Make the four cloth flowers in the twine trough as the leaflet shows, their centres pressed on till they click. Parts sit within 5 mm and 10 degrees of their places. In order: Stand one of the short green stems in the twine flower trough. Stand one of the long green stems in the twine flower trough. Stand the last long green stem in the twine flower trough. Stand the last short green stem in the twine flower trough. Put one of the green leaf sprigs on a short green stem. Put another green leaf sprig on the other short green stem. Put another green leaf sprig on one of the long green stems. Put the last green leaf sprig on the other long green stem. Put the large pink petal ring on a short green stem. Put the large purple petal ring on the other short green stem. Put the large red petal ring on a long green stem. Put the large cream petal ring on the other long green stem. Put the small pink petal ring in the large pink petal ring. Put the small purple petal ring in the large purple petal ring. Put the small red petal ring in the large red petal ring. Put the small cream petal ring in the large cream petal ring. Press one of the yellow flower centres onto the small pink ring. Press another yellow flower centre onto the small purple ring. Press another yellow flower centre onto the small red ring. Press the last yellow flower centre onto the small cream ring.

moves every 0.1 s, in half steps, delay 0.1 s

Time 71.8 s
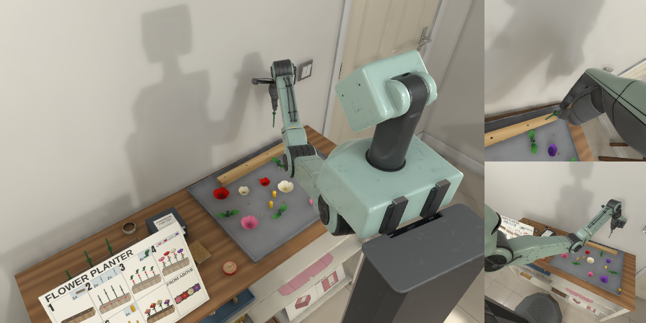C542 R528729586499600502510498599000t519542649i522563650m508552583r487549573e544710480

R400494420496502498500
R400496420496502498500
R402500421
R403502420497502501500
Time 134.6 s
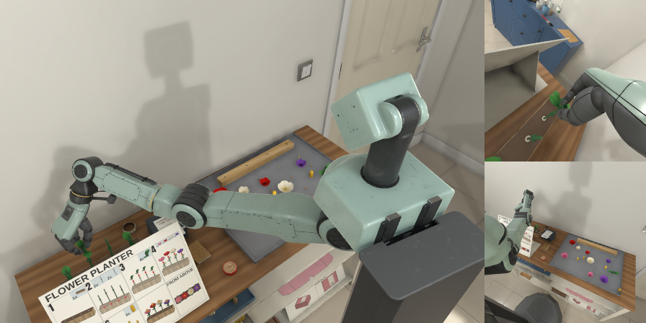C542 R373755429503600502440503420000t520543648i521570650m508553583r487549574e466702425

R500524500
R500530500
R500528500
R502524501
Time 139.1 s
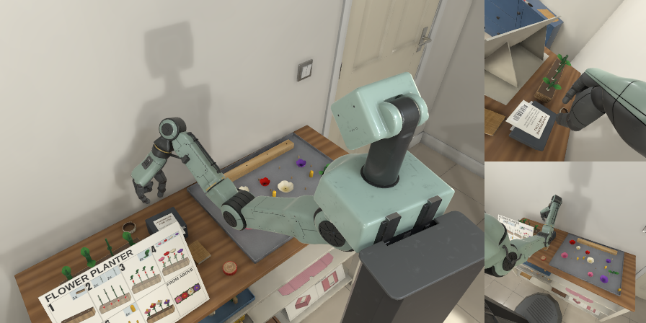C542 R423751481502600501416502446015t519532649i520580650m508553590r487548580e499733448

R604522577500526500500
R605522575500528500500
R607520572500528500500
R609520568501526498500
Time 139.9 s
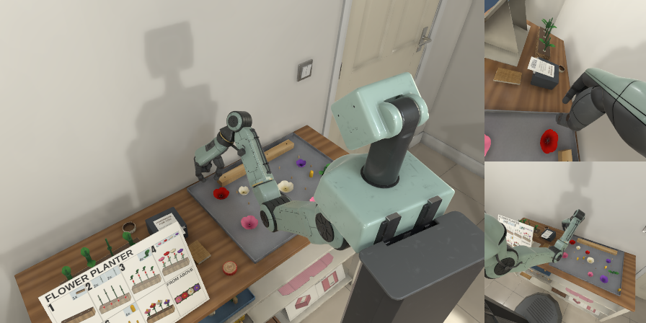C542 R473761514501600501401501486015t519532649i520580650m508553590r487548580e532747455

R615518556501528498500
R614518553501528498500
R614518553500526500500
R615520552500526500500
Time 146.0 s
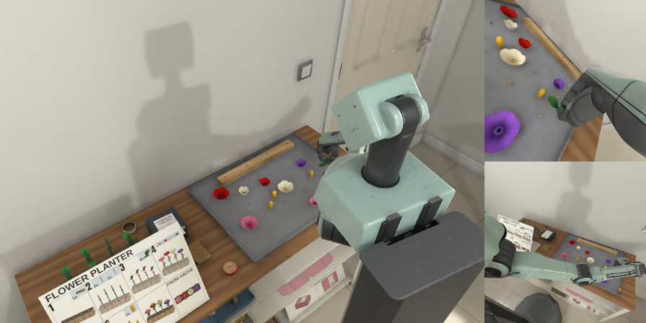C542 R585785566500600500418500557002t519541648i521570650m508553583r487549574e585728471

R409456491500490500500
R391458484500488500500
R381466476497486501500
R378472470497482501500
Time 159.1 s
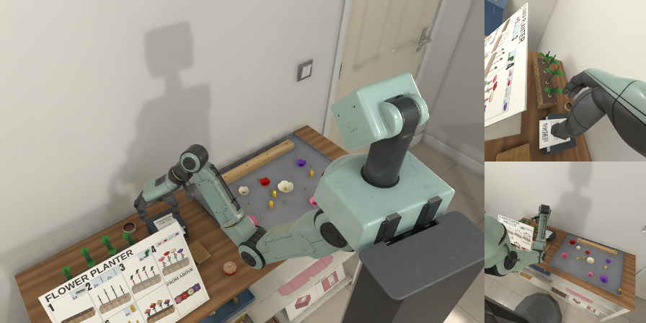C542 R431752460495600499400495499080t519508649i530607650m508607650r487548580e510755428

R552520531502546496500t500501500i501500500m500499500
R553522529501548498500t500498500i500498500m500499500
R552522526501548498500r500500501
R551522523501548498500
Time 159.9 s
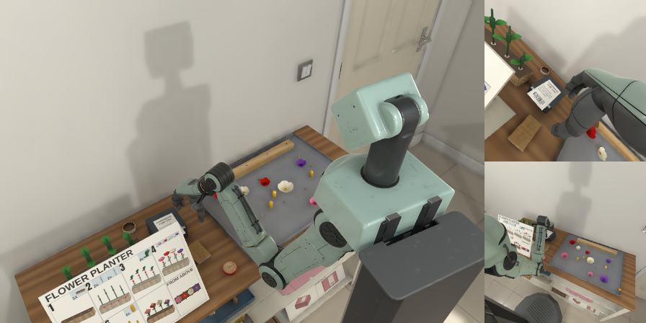C542 R454761471497600500425498566078t519508649i530605650m508605650r487549580e526766417

R554526514500546496500
R554526514500546496500
R557528513501548498500
R560528512501548498500
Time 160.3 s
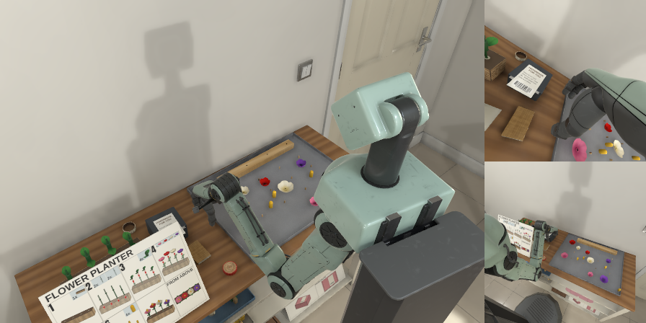C542 R466766474498600501452499588078t519508649i530604650m508605650r487549580e532769411

R561528513499548497500
R565530515499548497500
R568532517499548497500
R574536520499548497500
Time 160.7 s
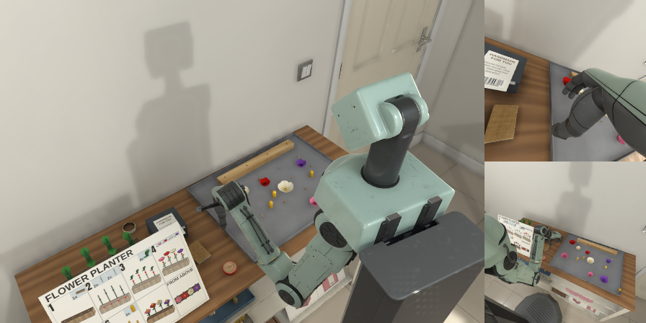C542 R480773477499600500487499599078t519508649i530604650m508605650r487549580e539772406

R580538525501546498500
R580536528501542498500
R578534529499536497500
R561528526499526497500
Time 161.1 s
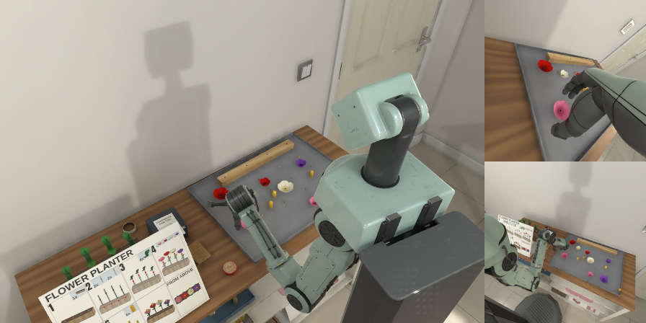C542 R498780482499600500520500598078t519508649i530604650m508605650r487549580e545773402

R540518519501514498500
R521510511501506498500
hold
hold
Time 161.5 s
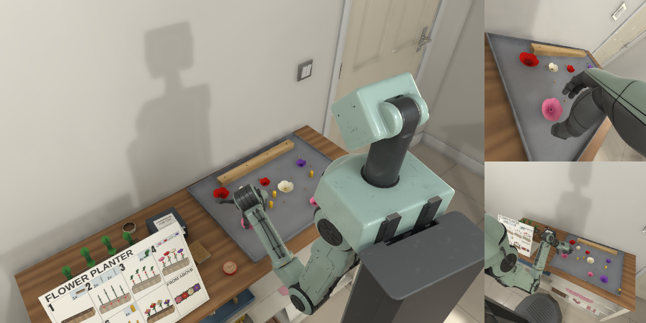C542 R505784486500600500530500595078t519508649i530604650m508605650r487549580e548774401

hold
R498508504
R496520507
R493534512
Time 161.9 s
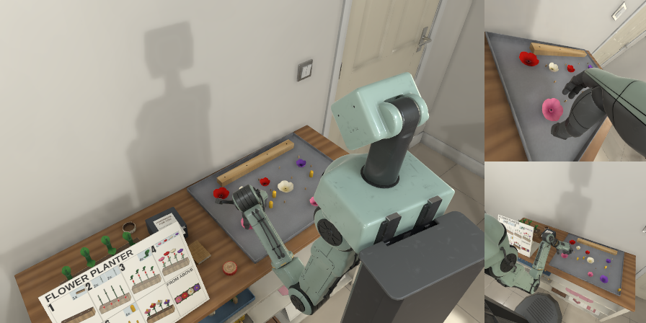C542 R505786487500600500530500595078t519508649i530604650m508605650r487549580e548774401

R491546516
R495548513
R499544506
R500534500
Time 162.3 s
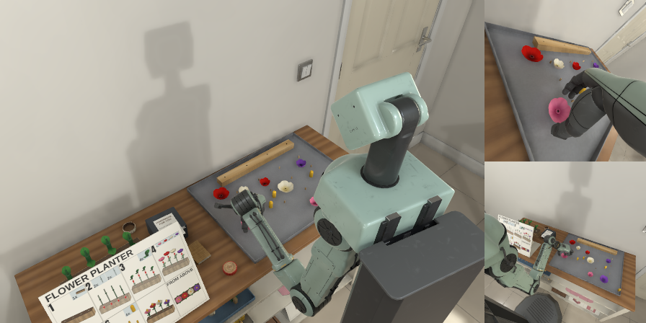C542 R504796489500600500530500596078t519508649i530604650m508605650r487549580e550774399

R499522497
R498510499
R500504500
hold
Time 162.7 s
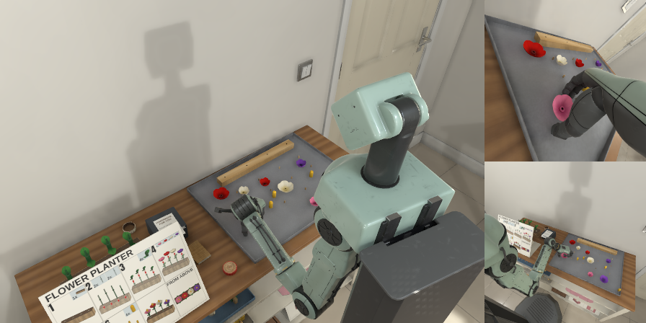C542 R504799489500600500530500596078t519508649i530604650m508605650r487549580e551774398

hold
Rt500501500m500498500
Rt500505500i500496500m500495500
Rt500508500i500493500m500492500
Rt500511500i500490500m500490500
Rt500509500i500490500m500495500
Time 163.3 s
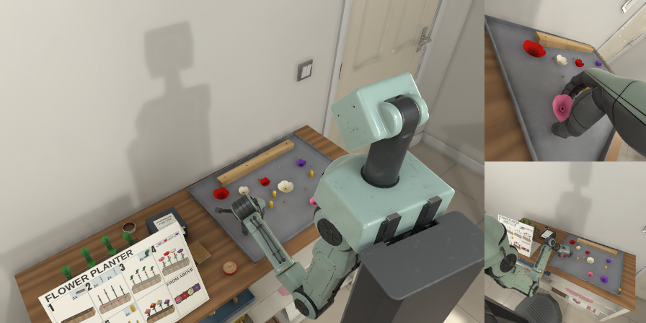C542 R504799489500600500530500596066t519514649i530599650m508598650r487549580e551774398

Rt500503500i500496500m500495500
Rt500502500i500497500
Rm500498500r500500499
Rr500500496
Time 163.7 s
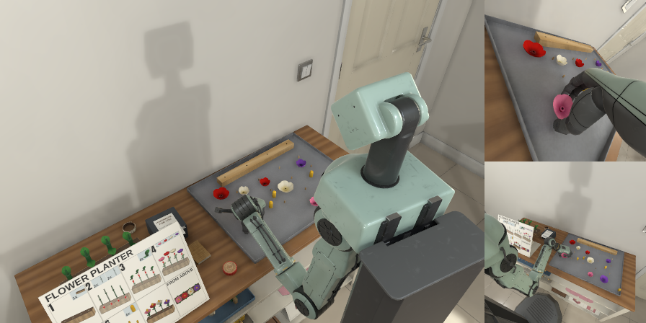C542 R504799489500600500530500596055t519518649i530593650m508593650r487549580e551774398

Rt500504499i500497499m500498499
Rr500500496
Rr500501497
R500498500i500498500
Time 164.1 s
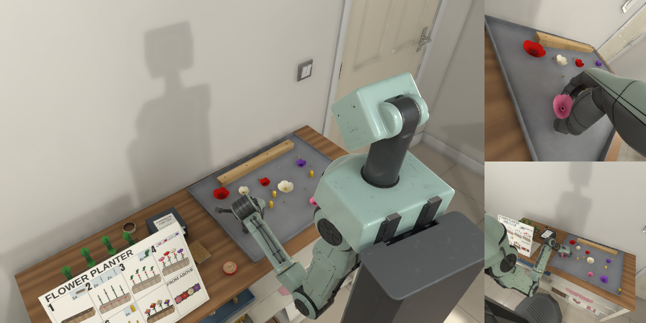C542 R504799489500600500530500596053t519520648i531591650m508592649r487549575e551774398

R500490500
R500482500r500500499
R500468500
R500456500
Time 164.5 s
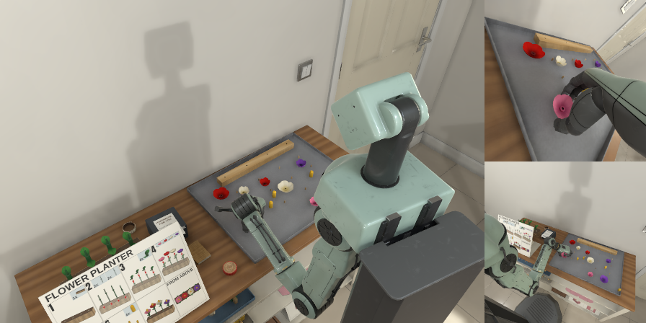C542 R504796489500600500530500596052t519520648i531591650m508592649r487550573e550774399

R500462500
R500476500
R500488500
hold
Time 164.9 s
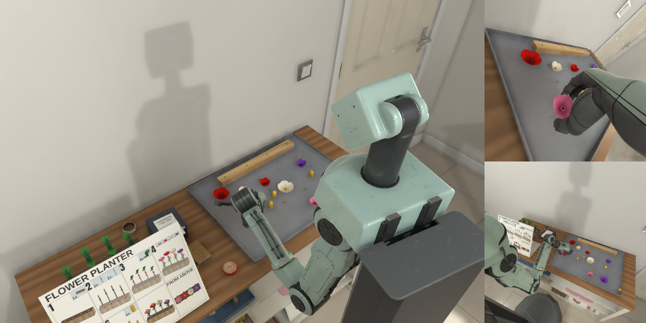C542 R504790489500600500530500596052t519520648i531591650m508591649r487550573e548774401

hold
hold
R490494497
R478488495500498500500t501503500i500498500m500498500
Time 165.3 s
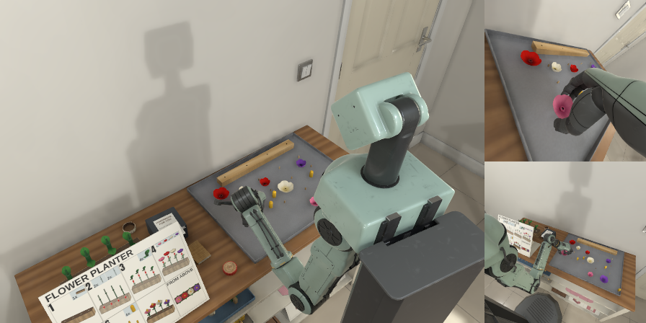C542 R503789489500600500530500596052t519520648i531591650m508591649r487550573e547773402

R457478490500496500500
R437468486498494499500
R413458484498490499500i500498500
R396454482500488500500t500503500
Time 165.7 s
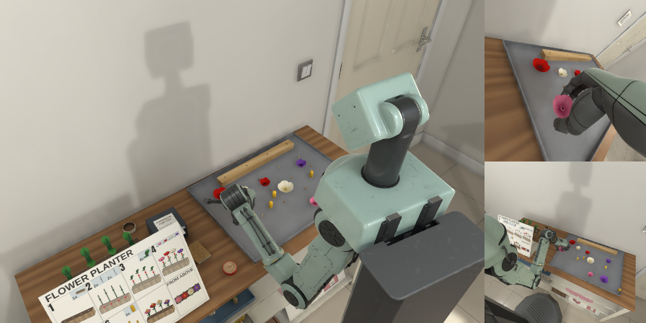C542 R492783486500600500526500597051t520521648i531591650m508591649r487550573e543772405

R389454478500484500500
R387454477500482500500t500502500
R387454477499482502500r500500501
R385454476499480502500t500501500
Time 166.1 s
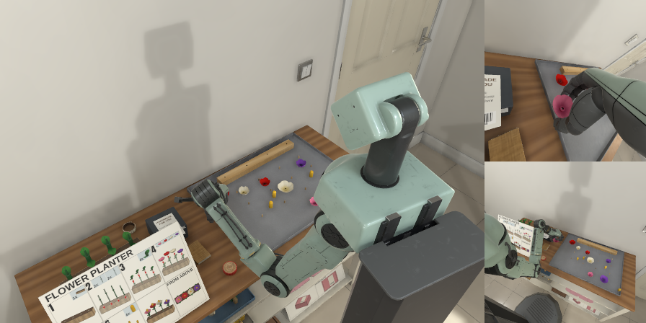C542 R468773482501600501514499599051t520521648i531590650m508590649r487550573e527768412

R387454473497478501500r500499502
R387454468499476502500r500499502
R388456466499476502500t500501500i500499500r500499502
R390458463499476502500m500500501r500500502
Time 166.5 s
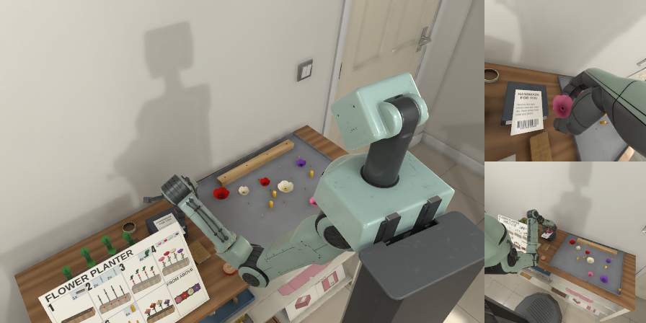C542 R440762474501600500496500600051t520520648i531590650m508590649r487549576e506757415

R391458458499474502500t499500500r500500502
R393458453501474503500t500500501
R395460447501474503500
R396462443499476502500t501501500r500500501
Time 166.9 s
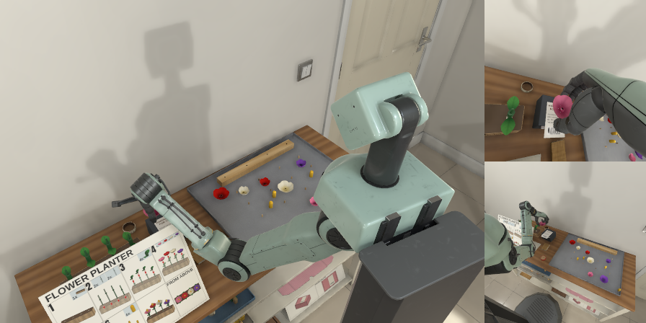C542 R416753464501600500476500597052t519519649i531590650m508591650r487549578e491747413

R400464436499476502500
R404468429501476503500m500500499
R411476417501478503500
R418484408498478504500
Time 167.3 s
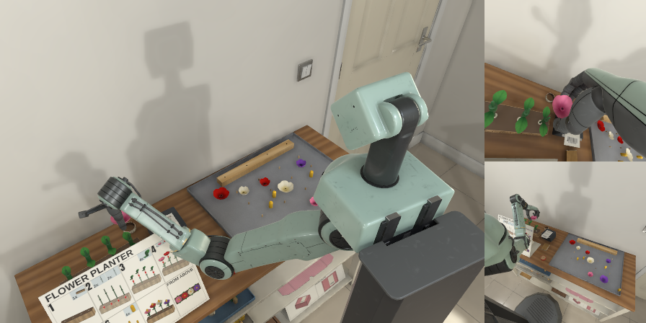C542 R395746448502600501460500592051t520520649i531590650m508590650r487549578e480737407

R423494403499480502500
R422502405501482503500
R417512414499484502500
R413520425499486502500
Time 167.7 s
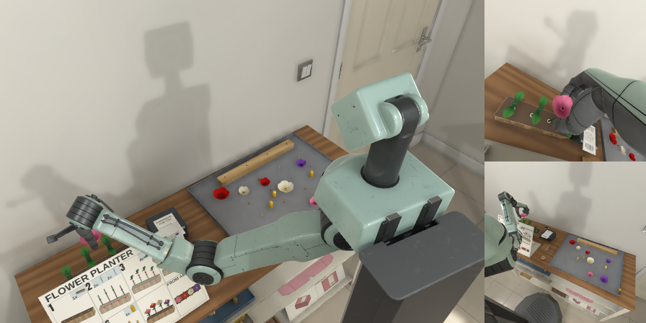C542 R379745430501600501449500586051t520520649i531590650m508591649r487549578e474731400

R418520442499490502500
R429516459500494504500t500501500
R449510477500496504500
R470508488
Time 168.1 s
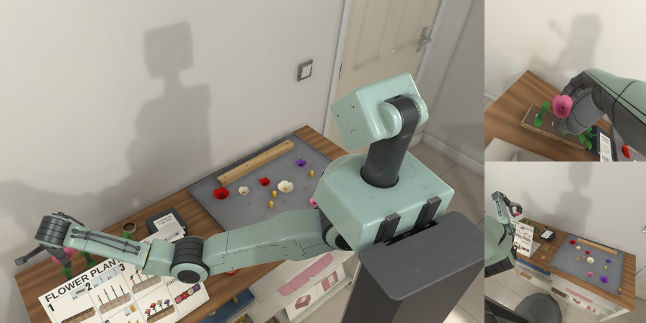C542 R363749418502600501443501582051t520520649i531590650m508591649r487549578e466717393

R488504498
R496502503
hold
hold
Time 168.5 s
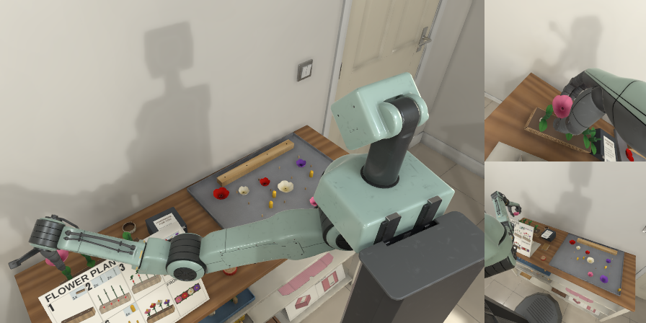C542 R360750417501600500443500582051t520520649i531590650m508591649r487549578e464713392

hold
hold
R500510500
R500522500499498502500
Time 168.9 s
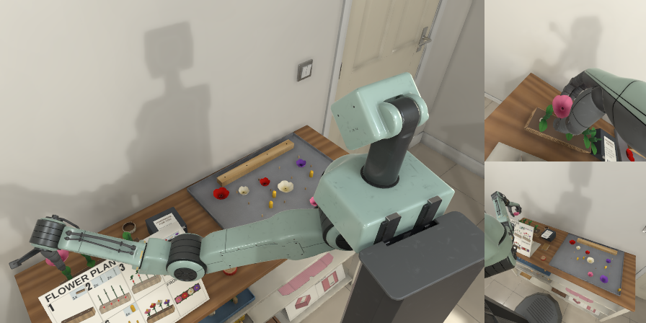C542 R360751417500600500443500582051t520520649i531590650m508591649r487549578e464714392

R498534499
R497540501
R498540499
R500534500
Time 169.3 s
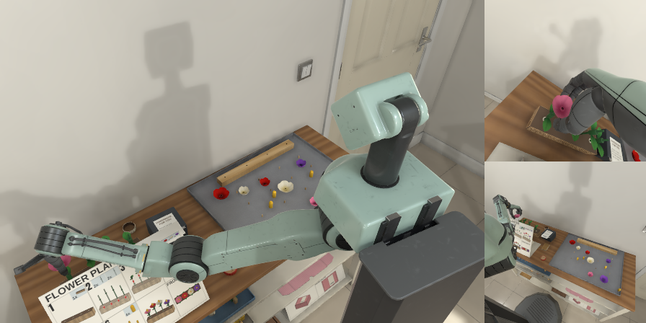C542 R359758417500600500442500581051t520520649i531590650m508591649r487549578e465716393

R500524500
R499516502
R500510504
R501510507
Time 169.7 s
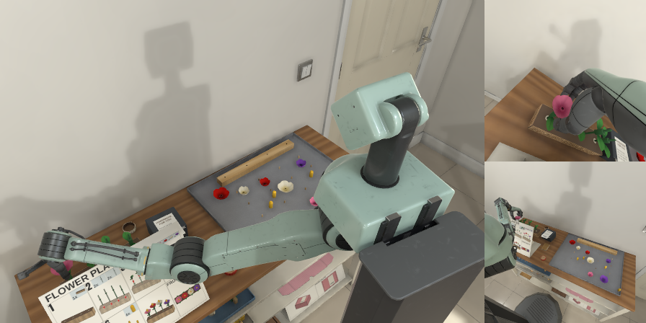C542 R359763417500600500442500581051t520520649i531590650m508591649r487549578e466717393

R502510505
R501508503
hold
Ri500501500
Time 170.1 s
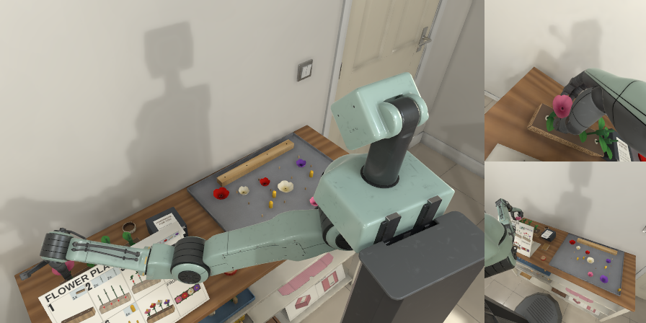C542 R359765418500600500442500581051t520520649i531590650m508591649r487549578e466718393

hold
hold
R500506500
R501512498i500498500m500499500
